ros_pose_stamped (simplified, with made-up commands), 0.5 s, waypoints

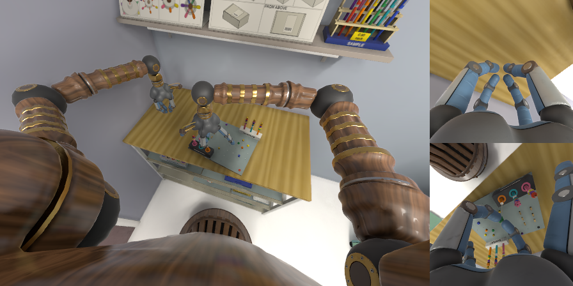R 504 136 1009, 0 0 -100, 100 -1 0, 9, tips 0 -14 162, 132 0 169, 0 15 162, -132 0 169. L 715 444 961, 0 0 -100, -32 -95 0, 19, tips 0 20 179, 20 0 179, 0 -19 179, -19 0 179. Base. Camera 107 17 1618, 53 10 -84, 19 -98 0
right_pose: {position: {x: 0.5040, y: 0.1358, z: 1.0094}, orientation: {x: 0.710, y: 0.704, z: 0.000, w: 0.002}}
right_gripper: {position: 0.0086}
right_thumb: {thumb_x: 0.0000, thumb_y: -0.0137, thumb_z: 0.1619}
right_index: {index_x: 0.1317, index_y: -0.0003, index_z: 0.1687}
right_middle: {middle_x: -0.0001, middle_y: 0.0145, middle_z: 0.1619}
right_ring: {ring_x: -0.1319, ring_y: -0.0002, ring_z: 0.1687}
left_pose: {position: {x: 0.7150, y: 0.4443, z: 0.9609}, orientation: {x: 0.987, y: -0.160, z: 0.000, w: 0.002}}
left_gripper: {position: 0.0193}
left_thumb: {thumb_x: 0.0000, thumb_y: 0.0197, thumb_z: 0.1792}
left_index: {index_x: 0.0198, index_y: 0.0000, index_z: 0.1790}
left_middle: {middle_x: 0.0004, middle_y: -0.0192, middle_z: 0.1788}
left_ring: {ring_x: -0.0192, ring_y: 0.0000, ring_z: 0.1785}
base: {forward: 0.0000, left: 0.0000, turn_left: 0.000}

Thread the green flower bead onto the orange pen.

right_pose: {position: {x: 0.5045, y: 0.1401, z: 0.9912}, orientation: {x: 0.652, y: 0.759, z: -0.001, w: 0.002}}
right_gripper: {position: 0.0055}
right_thumb: {thumb_x: 0.0000, thumb_y: -0.0130, thumb_z: 0.1612}
right_index: {index_x: 0.1316, index_y: -0.0003, index_z: 0.1688}
right_middle: {middle_x: 0.0000, middle_y: 0.0134, middle_z: 0.1606}
right_ring: {ring_x: -0.1318, ring_y: -0.0002, ring_z: 0.1688}
left_pose: {position: {x: 0.7147, y: 0.4444, z: 0.9610}, orientation: {x: 0.987, y: -0.160, z: 0.000, w: 0.001}}
left_gripper: {position: 0.0191}
left_index: {index_x: 0.0197, index_y: 0.0000, index_z: 0.1790}
left_middle: {middle_x: 0.0004, middle_y: -0.0193, middle_z: 0.1789}
left_ring: {ring_x: -0.0195, ring_y: 0.0000, ring_z: 0.1787}
base: {forward: 0.0000, left: 0.0001, turn_left: 0.000}
